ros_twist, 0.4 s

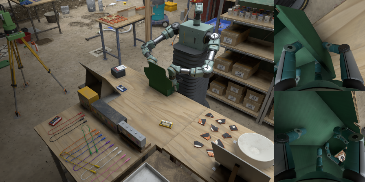R 494 -13 820, -1 51 -86, -3 86 51, 85, tips 0 -48 145, 45 25 146, -45 26 146. L 515 114 805, 0 -1 -100, 7 100 -1, 43, tips 0 17 144, 28 -23 147, -27 -23 146. Base. Camera 1853 1062 2030, -55 -58 -60, -70 71 -4

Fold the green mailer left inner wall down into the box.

right_twist: {linear: {x: 0.000, y: 0.000, z: 0.000}, angular: {x: 0.00, y: 0.00, z: 0.00}}
right_gripper: {position: 0.108}
right_thumb: {thumb_x: 0.000, thumb_y: 0.000, thumb_z: 0.000}
right_index: {index_x: 0.000, index_y: 0.000, index_z: 0.000}
right_middle: {middle_x: 0.000, middle_y: 0.000, middle_z: 0.000}
left_twist: {linear: {x: -0.002, y: 0.013, z: -0.001}, angular: {x: 0.00, y: 0.00, z: 0.00}}
left_gripper: {position: 0.028}
left_thumb: {thumb_x: 0.000, thumb_y: 0.000, thumb_z: 0.000}
left_index: {index_x: 0.000, index_y: 0.000, index_z: 0.000}
left_middle: {middle_x: 0.000, middle_y: 0.000, middle_z: 0.000}
cmd_vel: {linear: {x: 0.000, y: 0.000}, angular: {z: 0.000}}
